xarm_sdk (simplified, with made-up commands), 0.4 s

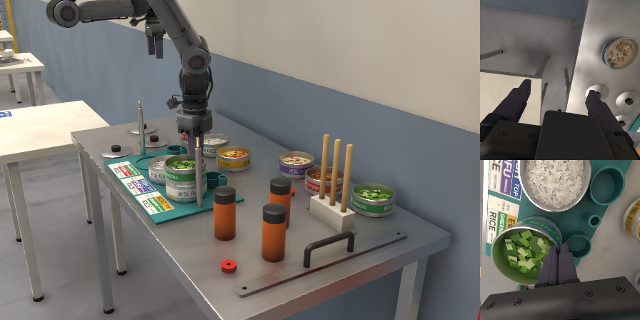R 104 -500 111, -1 0 -100, 84 55 -1, 6. L 257 296 259, 0 0 -100, 0 -100 0, 94. Base. Camera -343 -1613 583, 43 82 -38, 89 -46 0
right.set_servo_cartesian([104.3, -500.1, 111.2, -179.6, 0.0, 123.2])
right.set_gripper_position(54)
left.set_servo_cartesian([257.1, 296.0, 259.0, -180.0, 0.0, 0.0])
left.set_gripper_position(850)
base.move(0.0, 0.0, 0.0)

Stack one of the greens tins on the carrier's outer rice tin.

right.set_servo_cartesian([104.1, -500.6, 113.2, -179.5, 0.0, 123.2])
right.set_gripper_position(221)
left.set_servo_cartesian([257.1, 295.9, 259.0, -180.0, 0.0, 0.0])
base.move(0.0, -0.1, 0.0)
